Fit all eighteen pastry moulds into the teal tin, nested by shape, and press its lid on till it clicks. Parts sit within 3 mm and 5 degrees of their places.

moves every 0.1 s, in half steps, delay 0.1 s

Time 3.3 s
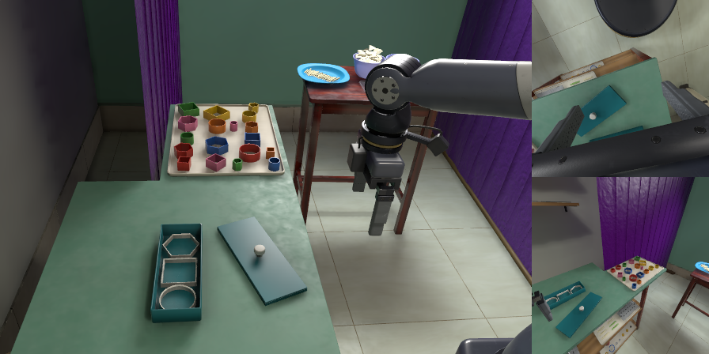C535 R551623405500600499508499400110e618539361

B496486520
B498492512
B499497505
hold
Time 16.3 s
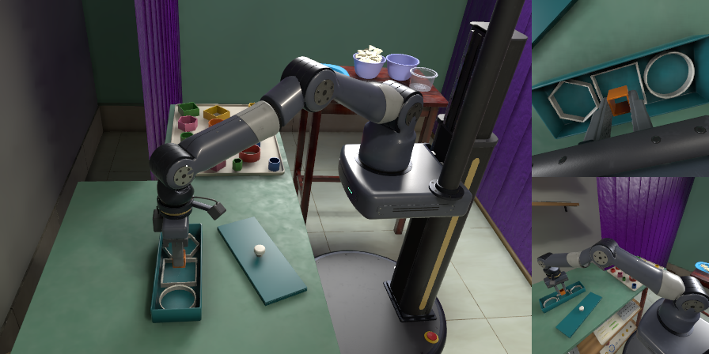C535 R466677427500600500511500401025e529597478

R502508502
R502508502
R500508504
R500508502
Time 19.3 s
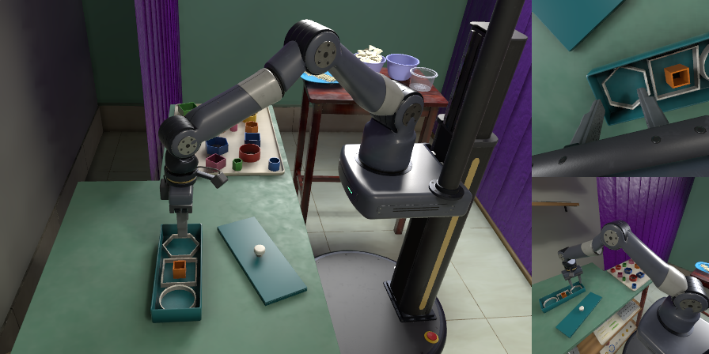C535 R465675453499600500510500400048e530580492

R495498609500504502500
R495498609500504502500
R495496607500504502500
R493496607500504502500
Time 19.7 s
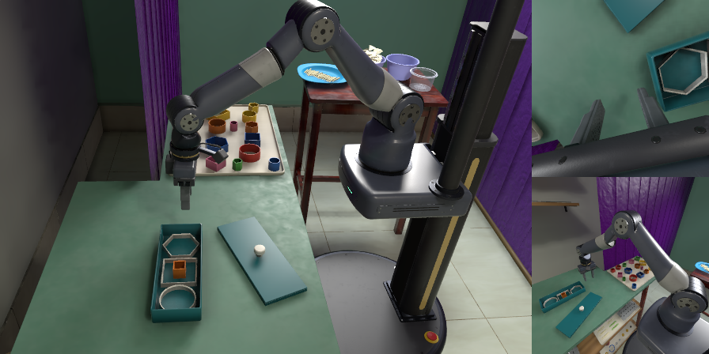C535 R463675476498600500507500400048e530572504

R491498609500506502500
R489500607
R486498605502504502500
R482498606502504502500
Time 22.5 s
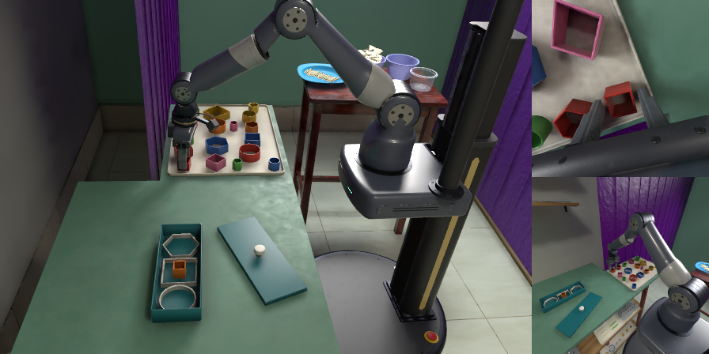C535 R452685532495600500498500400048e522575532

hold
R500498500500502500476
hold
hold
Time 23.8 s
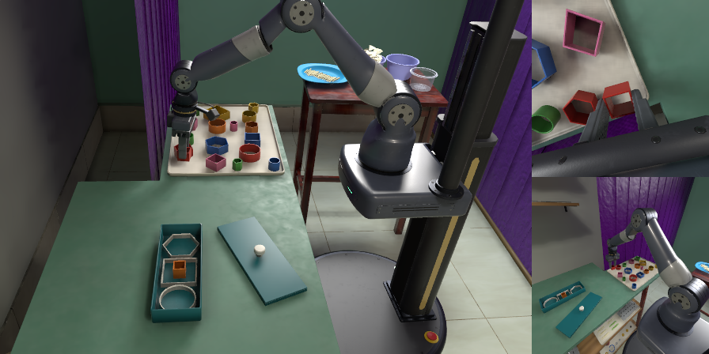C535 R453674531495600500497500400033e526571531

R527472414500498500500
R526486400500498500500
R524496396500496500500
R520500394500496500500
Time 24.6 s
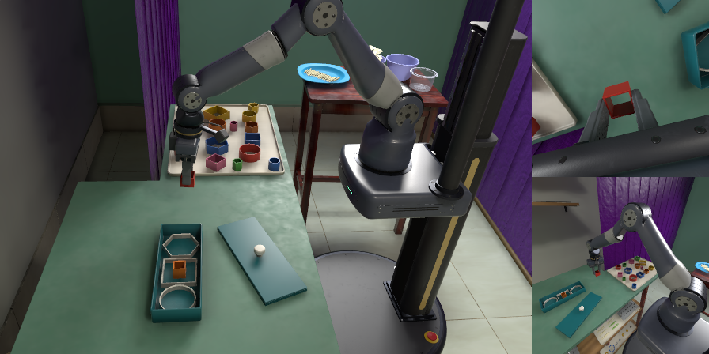C535 R462669487495600500502500400033e533567512

R510498397498496500500
R509498393498496500500
R509500393498494500500
R508502395498494500500
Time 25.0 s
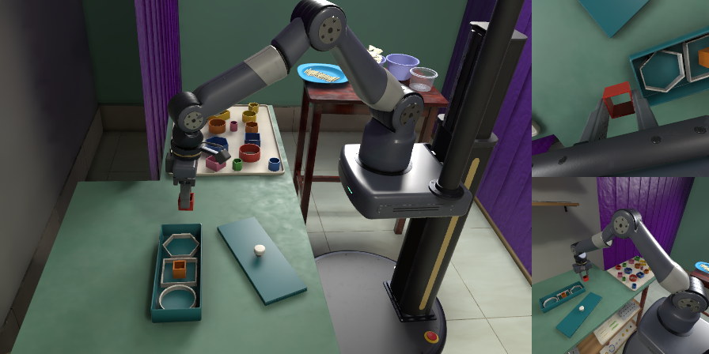C535 R464669463495600500506500400033e533571500

R506506397500496500500
R506510395500496500500
R504514403498496500500
R505516415
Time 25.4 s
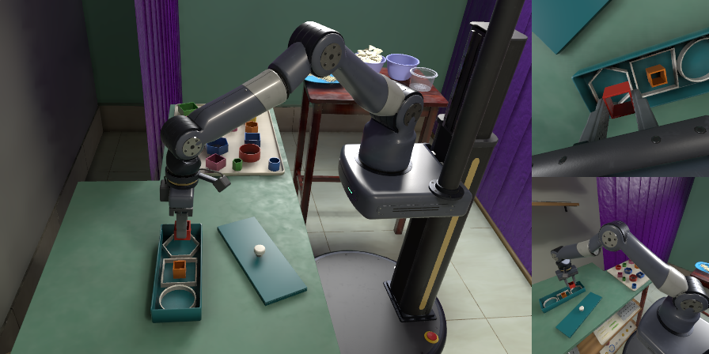C535 R465671440495600500509501400033e532581488

R505514435498498502500
R503510462
R501506482
hold
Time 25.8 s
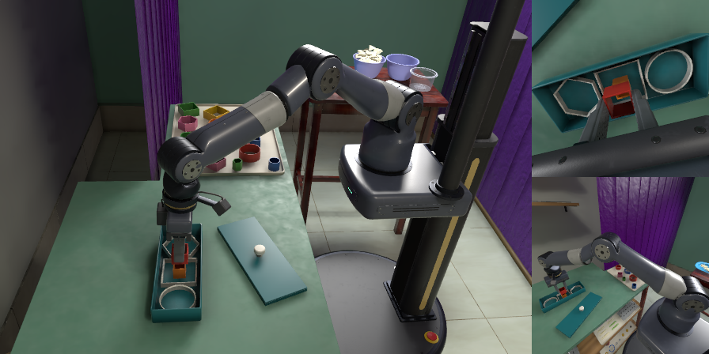C535 R466675427495600500511500401033e531590479

R502498500500498500500
hold
R502498502500500500500
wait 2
R500502502
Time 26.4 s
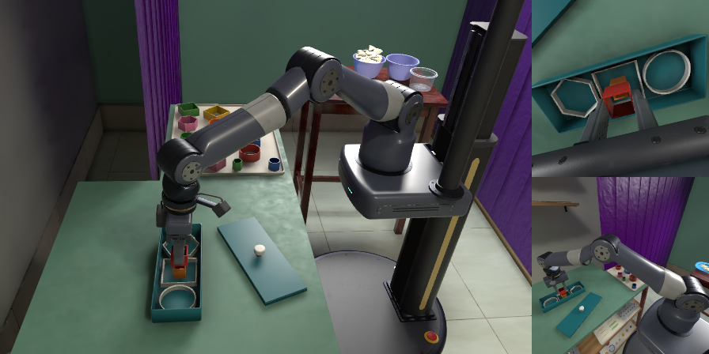C535 R466675427495600499511500401033e531591479

R500506502
R500508502
R500508502
R500508502
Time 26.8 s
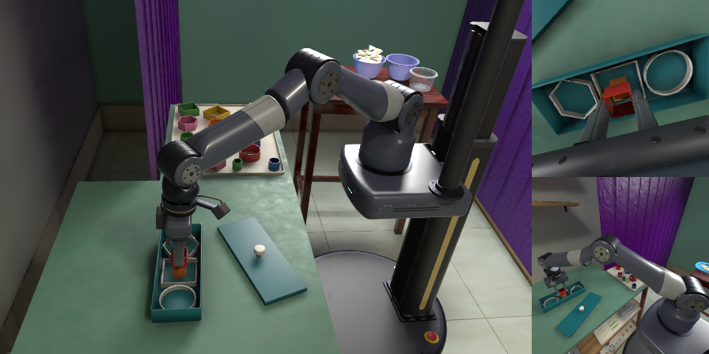C535 R466676427495600500511500401033e531592479

R502508502
R502508502
R502508502
R502508502
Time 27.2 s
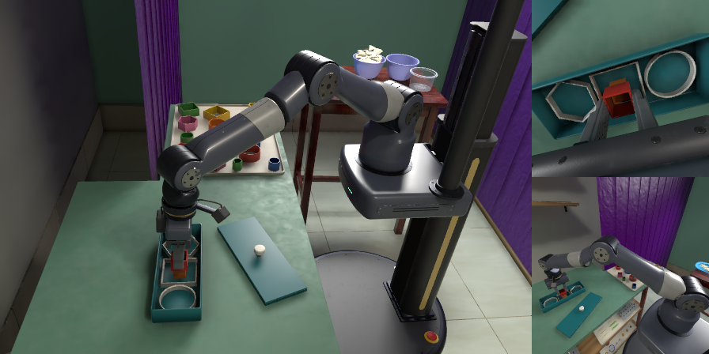C535 R466679427495600499511500401033e531593478

R502510502
R500508502
R500508502
R502508502
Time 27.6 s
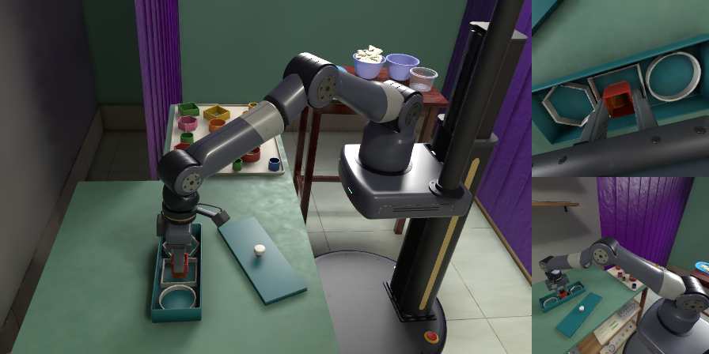C535 R466681427495600500511500401033e530595478

R502508502
R502506502
R500506502
R502508502
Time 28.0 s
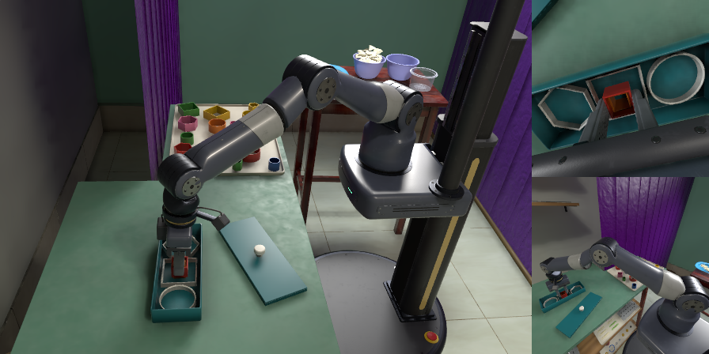C535 R466683427495600499511500401033e530595478

R502508504
R502504504
R500500502
hold
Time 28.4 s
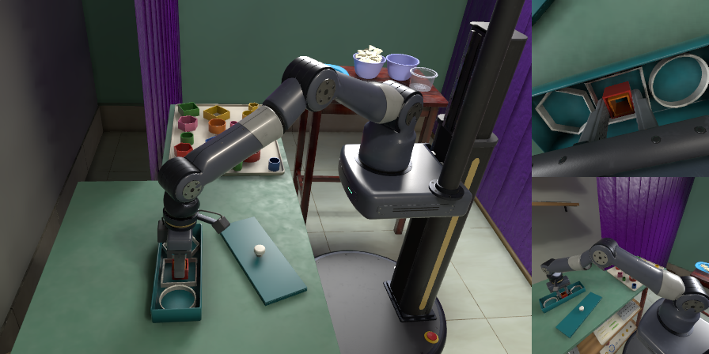C535 R466685427495600500511500401033e530596478

hold
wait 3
R500498504
hold
hold
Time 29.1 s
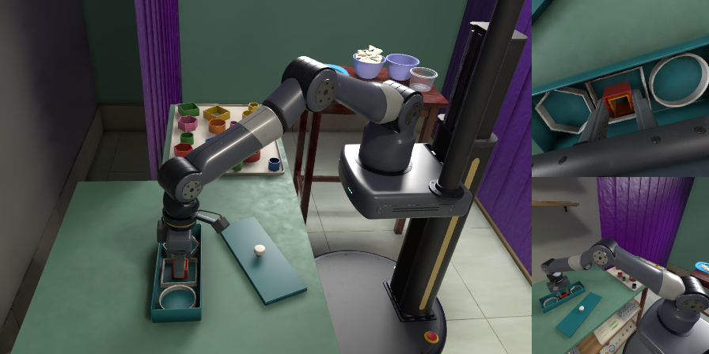C535 R466685427495600499511500401033e530596478

hold
R502498502500502500510
R502498502500502500508
hold
hold
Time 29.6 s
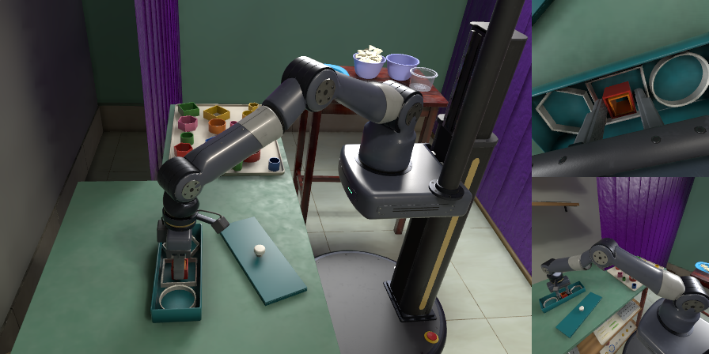C535 R466685427495600500510500401041e529596478

R502492502
R500478502
R501464508
R504454520
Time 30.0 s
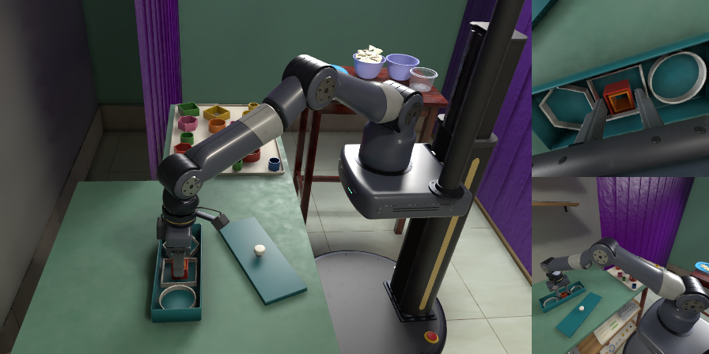C535 R465682427495600500510500401041e530595478

R506456544500502500515
R508470576500506500500
R510482598500510498500
R513490607500514498500
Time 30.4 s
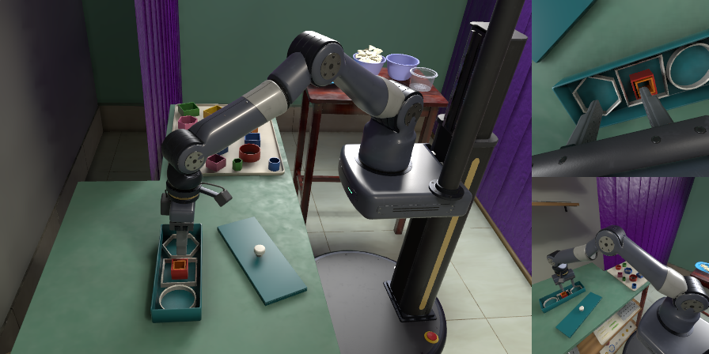C535 R466675437495600500508500400054e532585484

R513496609500518498500
R513496607500520498500
R513496609500522498500
R513498609500524498500
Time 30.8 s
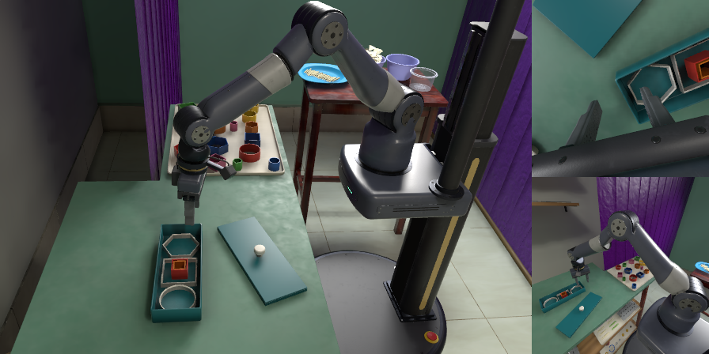C535 R469674463496600500493499400056e534573496

R513498611500526498500
R513498609500526498500
R511498607500526498500
R511498609502526498500
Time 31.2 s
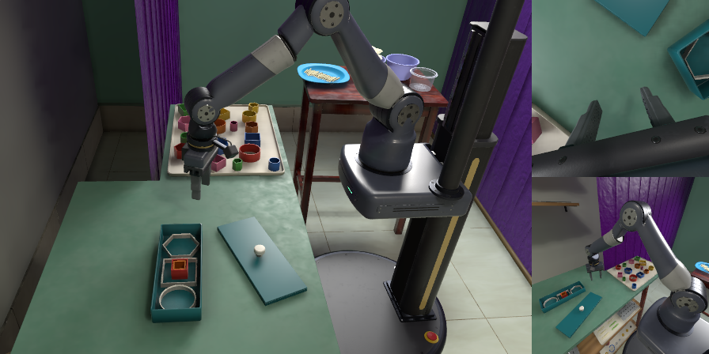C535 R471674487498600499473499404056e535565509

R513498609502526498500
R513498609500526498500
R513500607500524500500
R513506605500520498500
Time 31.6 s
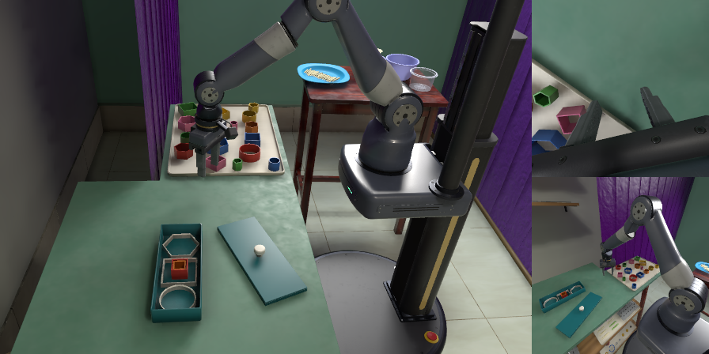C535 R473674511499600500455499411056e536561521

R510510600500518498500
R509514588502514500500
R509514565502510500500
R507512542500508500500
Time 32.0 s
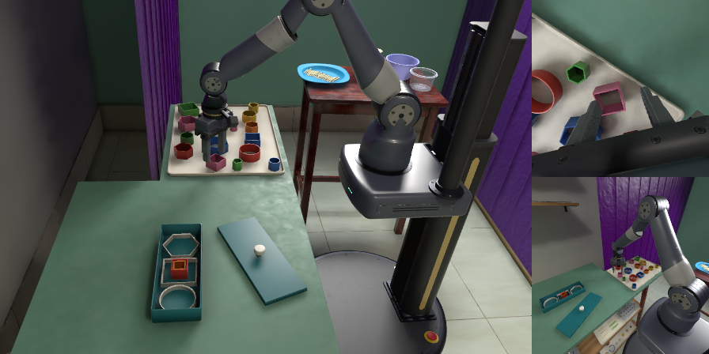C535 R474677532500600500444500417056e536561531

R504508522500506500500
hold
R500500502
hold
hold
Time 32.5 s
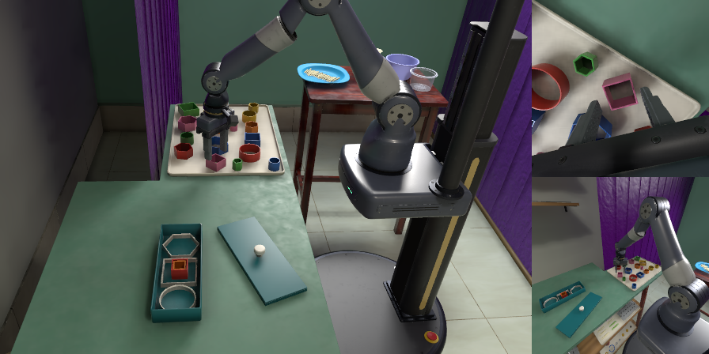C535 R475679536500600500441500419056e535561534

R502508502
R502516500
R502522500
R502524500
R502520502
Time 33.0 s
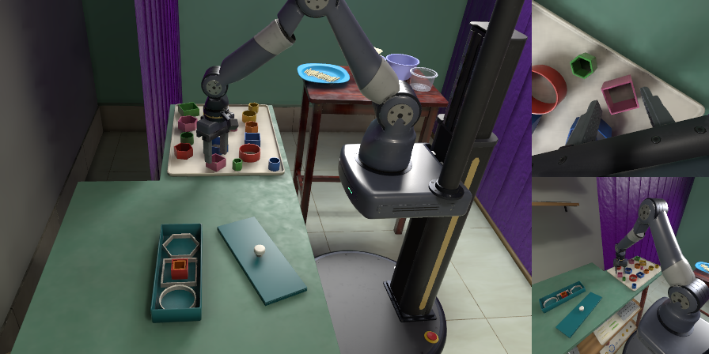C535 R475682536500600500441500419056e534563534

R502512502
R500504500
hold
hold
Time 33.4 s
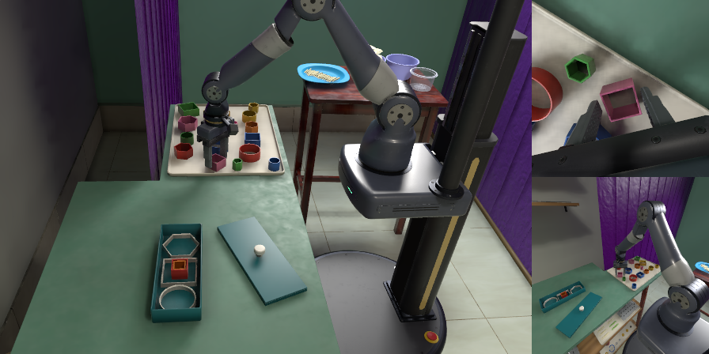C535 R475685536500600500441500419056e532565534

R502498502500500500476
hold
hold
hold
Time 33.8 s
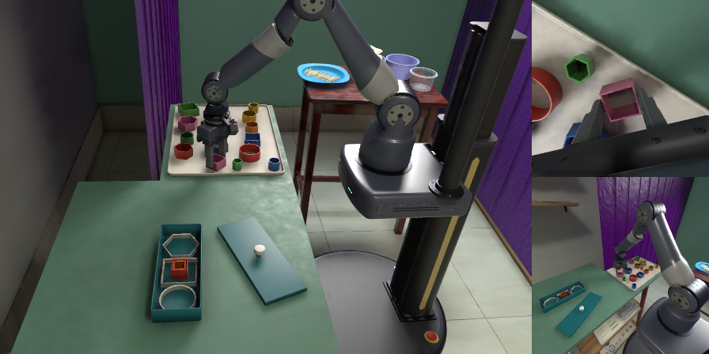C535 R475685536500600500441500419042e532565534

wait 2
R500496500
R500486500
R502470498
R501450492
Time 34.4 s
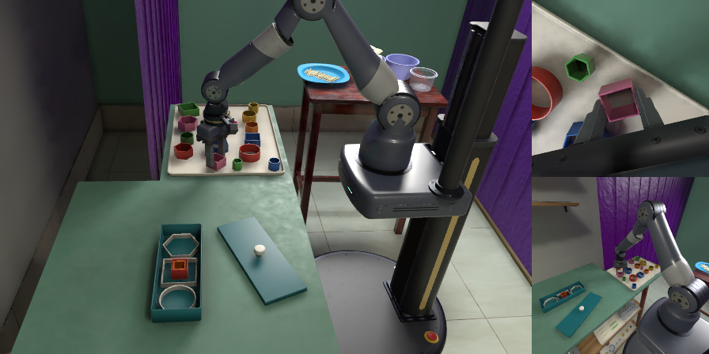C535 R475684536500600500441500419041e532564534

R500438478500498500500
R496446446500496500500
R493462414500492500500
R492480398500488500500
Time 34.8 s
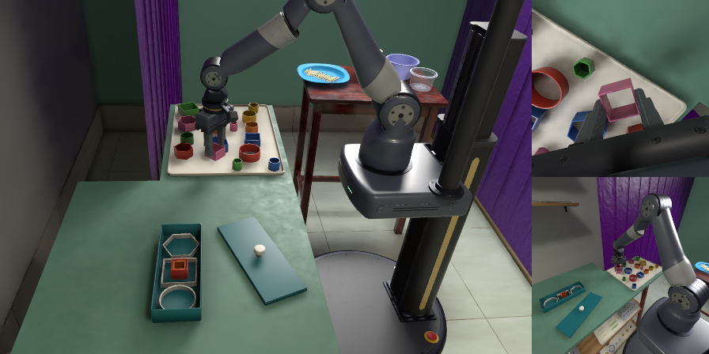C535 R474673530500600500442500418041e538559531

R491488394500484500500
R491496390500480500500
R489498393498478500500
R491500394498478500500
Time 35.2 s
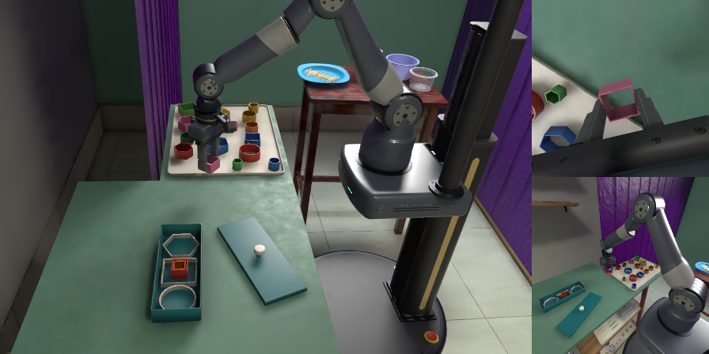C535 R473669509500600501451501413041e538560520

R491498390498476500500
R491500392500474500500
R489500395500472500500
R489498395498472500500
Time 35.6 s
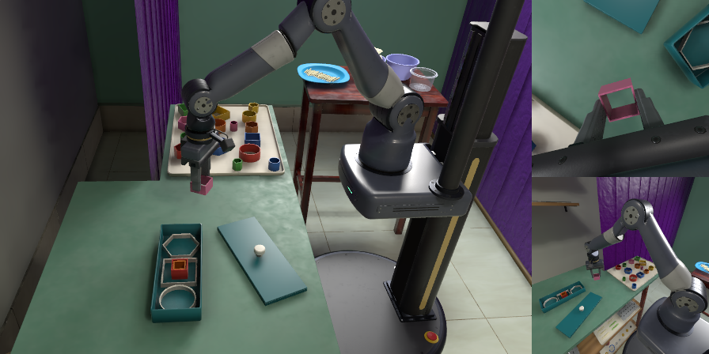C535 R470670482500600501470501405041e536565508

R491498392498474500500
R491500394498476500500
R491500392498476500500
R491504394500478500500
